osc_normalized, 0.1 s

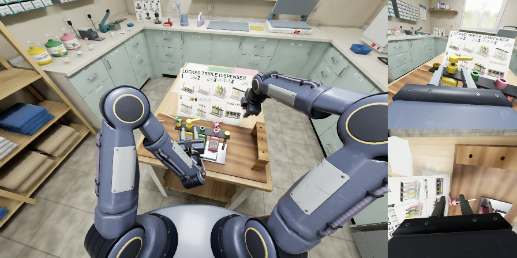R 557 -246 205, 36 -4 -93, -93 2 -36, 34. L 455 27 180, 99 9 -7, 9 -100 3, 42. Base. Camera 50 0 673, 64 1 -77, 1 -100 0

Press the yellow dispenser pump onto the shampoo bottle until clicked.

[0.000, 0.000, 0.000, 0.000, 0.000, 0.000, 0.38, -0.018, 0.004, 0.028, -0.074, 0.048, 0.073, 0.23, 0.000, 0.000, 0.000]
